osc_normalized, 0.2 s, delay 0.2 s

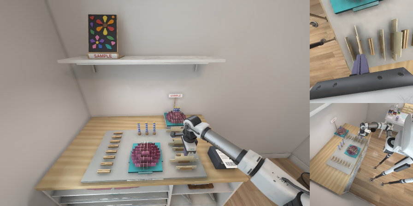R 637 -197 104, -1 0 -100, 100 0 -1, 0. Base. Camera 261 -3 655, 87 -3 -49, -4 -100 0

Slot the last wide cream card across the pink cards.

[0.001, 0.007, 0.171, 0.000, 0.000, 0.014, 0.99, 0.000, 0.000, 0.000]
